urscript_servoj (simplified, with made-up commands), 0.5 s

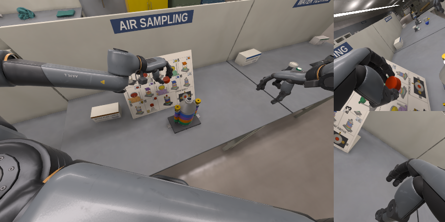R joints 82 109 -85 124 94 -42 14, 541 -343 237, 1 0 -100, 93 37 1, 65, tips 17 6 123, 27 88 125, 6 88 125, -13 41 67. L joints 91 92 -105 134 23 -17 79, 542 107 247, 28 -27 -92, -75 54 -38, 24, tips 17 -25 123, 25 -67 124, 6 -64 124, -14 -42 56. Torso joints 720. Base. Camera 122 15 584, 57 12 -81, 20 -98 0
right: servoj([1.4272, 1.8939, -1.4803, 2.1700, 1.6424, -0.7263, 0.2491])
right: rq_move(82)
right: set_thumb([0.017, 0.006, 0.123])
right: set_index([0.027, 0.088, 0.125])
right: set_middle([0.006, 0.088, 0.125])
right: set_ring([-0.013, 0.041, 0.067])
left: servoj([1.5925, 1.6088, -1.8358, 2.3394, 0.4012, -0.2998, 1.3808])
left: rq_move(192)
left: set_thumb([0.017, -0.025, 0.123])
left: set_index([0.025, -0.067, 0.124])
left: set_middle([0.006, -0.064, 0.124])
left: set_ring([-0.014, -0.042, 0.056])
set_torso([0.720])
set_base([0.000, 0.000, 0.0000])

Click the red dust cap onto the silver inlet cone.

right: servoj([1.4246, 1.8929, -1.4823, 2.1710, 1.6390, -0.7221, 0.2510])
right: rq_move(81)
right: set_index([0.028, 0.088, 0.125])
right: set_ring([-0.013, 0.041, 0.066])
left: servoj([1.8917, 1.2106, -1.8189, 2.3909, 0.8703, -0.8541, 1.3486])
left: rq_move(231)
left: set_thumb([0.021, -0.059, 0.110])
left: set_index([0.024, -0.049, 0.118])
left: set_middle([0.006, -0.047, 0.116])
left: set_ring([-0.013, -0.042, 0.056])
set_torso([0.722])
set_base([0.000, 0.000, 0.0003])
